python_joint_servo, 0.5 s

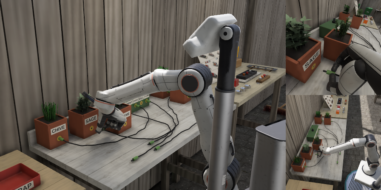R joints -28 14 102 -66 62 111, 682 174 901, 38 19 -91, 43 -90 -1, 0, tips 25 49 155, 27 77 157, 9 64 89, -15 61 80, -31 59 72. Torso joints 350. Base. Camera -609 769 1573, 80 -51 -33, -54 -84 0
arm.servo_j([-0.485, 0.237, 1.788, -1.159, 1.080, 1.943])
arm.gripper.move(0.000)
arm.move_thumb(0.025, 0.049, 0.155)
arm.move_index(0.027, 0.077, 0.157)
arm.move_middle(0.009, 0.064, 0.089)
arm.move_ring(-0.015, 0.061, 0.080)
arm.move_little(-0.031, 0.059, 0.072)
torso.move(0.350)
base.move(0.000, 0.000, 0.000)

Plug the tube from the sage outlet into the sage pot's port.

arm.servo_j([-0.504, 0.285, 1.748, -1.202, 1.137, 2.035])
arm.move_thumb(0.027, 0.057, 0.152)
arm.move_index(0.027, 0.071, 0.154)
arm.move_ring(-0.015, 0.062, 0.079)
